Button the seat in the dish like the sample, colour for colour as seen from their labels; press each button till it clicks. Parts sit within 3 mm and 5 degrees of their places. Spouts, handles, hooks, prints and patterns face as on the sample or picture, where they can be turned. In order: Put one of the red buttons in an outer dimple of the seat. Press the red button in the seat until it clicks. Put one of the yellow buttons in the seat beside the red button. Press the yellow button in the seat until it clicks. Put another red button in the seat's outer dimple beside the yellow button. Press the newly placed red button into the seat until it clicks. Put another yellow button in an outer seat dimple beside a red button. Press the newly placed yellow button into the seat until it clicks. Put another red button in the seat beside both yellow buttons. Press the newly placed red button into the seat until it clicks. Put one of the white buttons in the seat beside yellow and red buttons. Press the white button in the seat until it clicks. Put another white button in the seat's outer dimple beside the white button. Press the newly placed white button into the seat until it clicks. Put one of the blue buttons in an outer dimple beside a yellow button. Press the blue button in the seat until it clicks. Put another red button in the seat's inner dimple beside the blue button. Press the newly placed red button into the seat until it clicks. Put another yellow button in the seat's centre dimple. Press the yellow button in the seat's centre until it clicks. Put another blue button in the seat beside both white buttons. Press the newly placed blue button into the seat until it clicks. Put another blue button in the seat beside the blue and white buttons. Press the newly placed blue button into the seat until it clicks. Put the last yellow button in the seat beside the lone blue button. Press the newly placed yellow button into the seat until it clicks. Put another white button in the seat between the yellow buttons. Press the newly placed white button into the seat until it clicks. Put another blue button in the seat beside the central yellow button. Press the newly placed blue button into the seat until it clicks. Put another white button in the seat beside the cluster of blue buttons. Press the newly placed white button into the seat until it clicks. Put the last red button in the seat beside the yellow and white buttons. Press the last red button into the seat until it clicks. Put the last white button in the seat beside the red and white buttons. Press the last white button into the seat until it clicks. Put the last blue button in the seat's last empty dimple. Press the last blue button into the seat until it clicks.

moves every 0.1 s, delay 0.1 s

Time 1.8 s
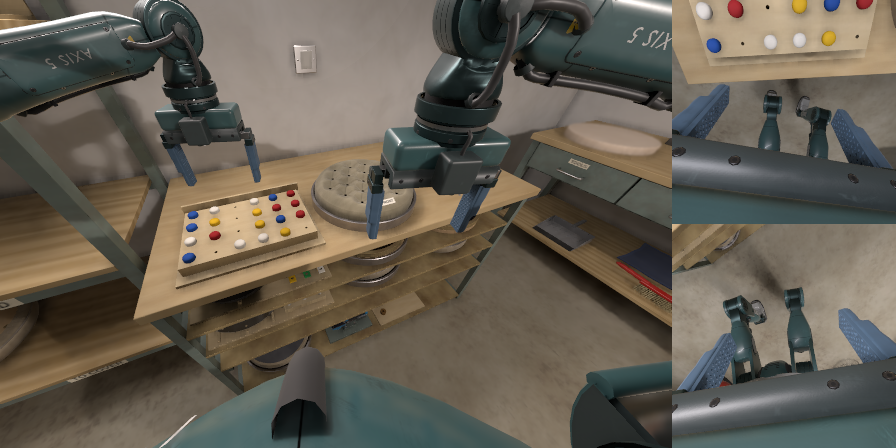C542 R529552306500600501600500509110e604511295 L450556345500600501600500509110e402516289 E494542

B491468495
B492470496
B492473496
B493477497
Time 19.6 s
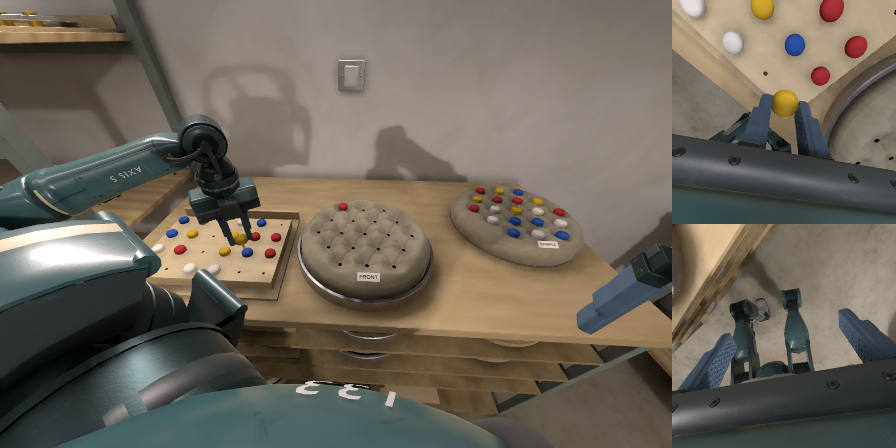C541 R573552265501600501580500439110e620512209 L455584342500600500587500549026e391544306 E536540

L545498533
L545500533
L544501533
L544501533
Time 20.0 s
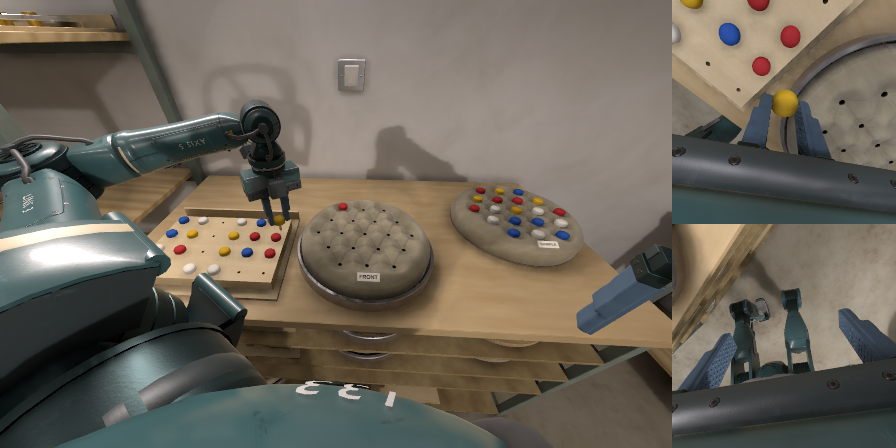C541 R573552265501600501580500439110e620512209 L474583356499600500587501549026e406537325 E536540

L545501534e543486532
L545501534e546486529
L543500533e544491524
L535504526
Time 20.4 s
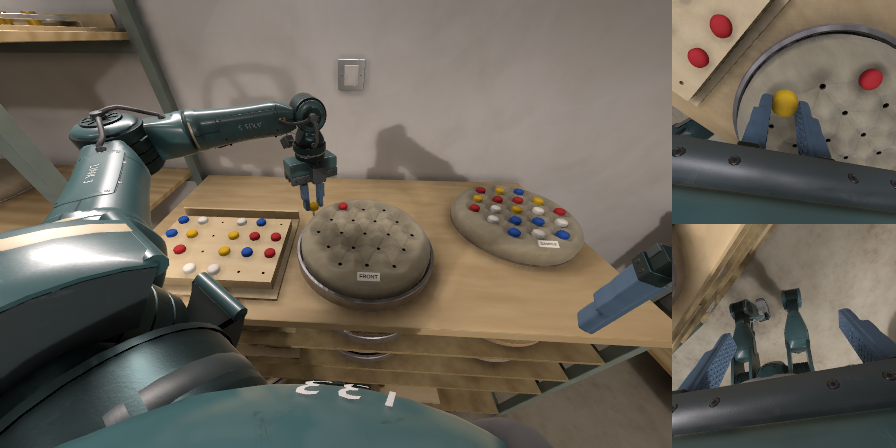C541 R573552265501600501580500439110e620511209 L493583369499600499587501549026e425532337 E536540

L525508519
L512507511
hold
hold
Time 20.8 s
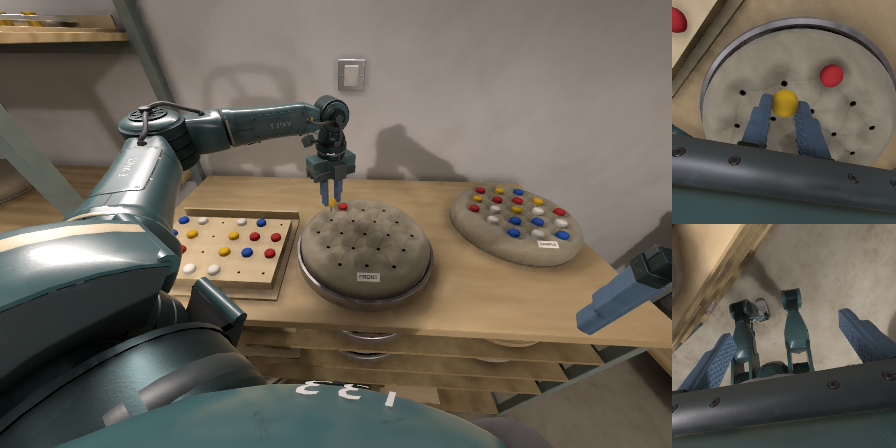C541 R573552265501600501580500439110e620512209 L500585374500600500587500549026e433532341 E536540

hold
L500500500
hold
L500504499
L500511499
L500516499
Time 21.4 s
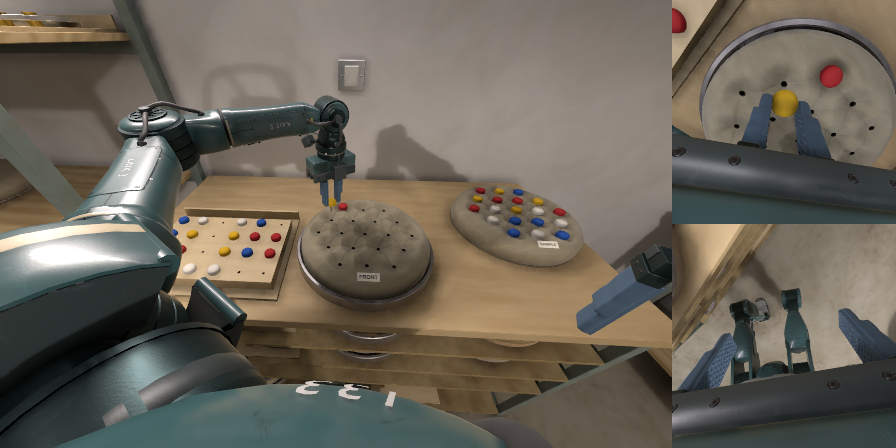C541 R573552265501600501580500439110e620512209 L500587374500600500587500549026e433533341 E536540

L500517499
L500516500
L500514500
L500512500
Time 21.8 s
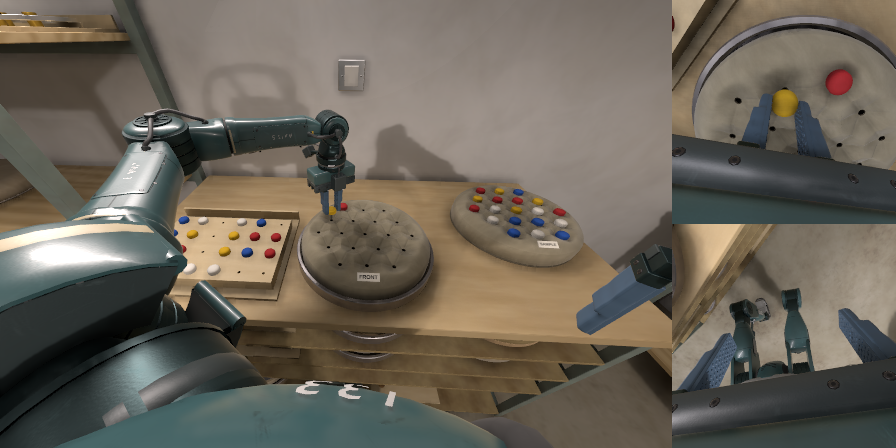C541 R573552265501600501580500439110e620512209 L500594374500600500587500549026e433535341 E536540

L500511500
L500508500
hold
hold
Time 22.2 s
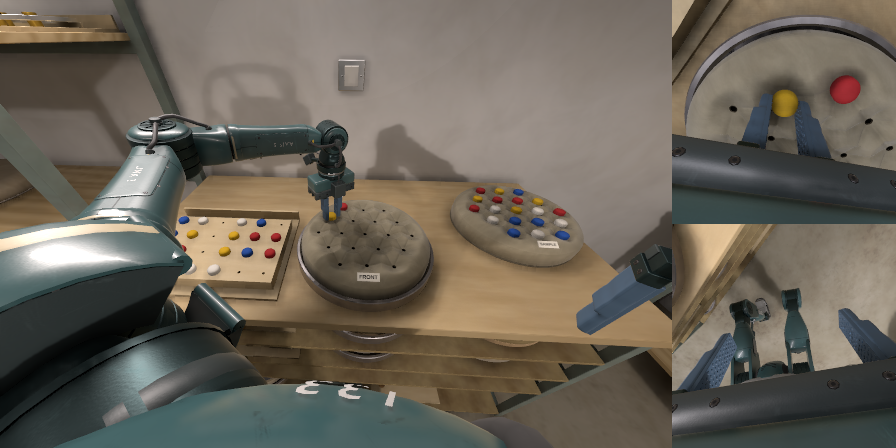C541 R573552265501600501580500439110e620512209 L500598374500600500587500549026e433537341 E536540

hold
L500500500500500500510
L500500500500500500505
hold
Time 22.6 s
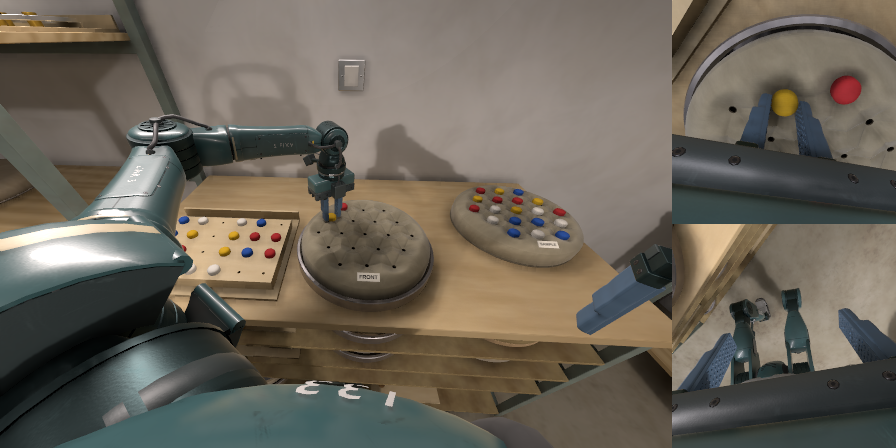C541 R573552265501600501580500439110e620512209 L500598374500600500587500549031e433537341 E536540

hold
L500498500
L500494500
L500493500
L500496500
